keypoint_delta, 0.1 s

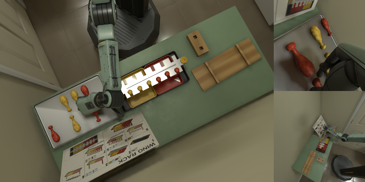R -245 1162 89, -17 91 37, -88 3 -47, 15, tips 20 32 149, 20 80 150, 8 53 89, -13 48 79. Base. Camera 2028, -1 99 12, 100 1 0

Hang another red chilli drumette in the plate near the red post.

R500500500493500494507500501t500506500i501494500m500500500r500500499 B500500500
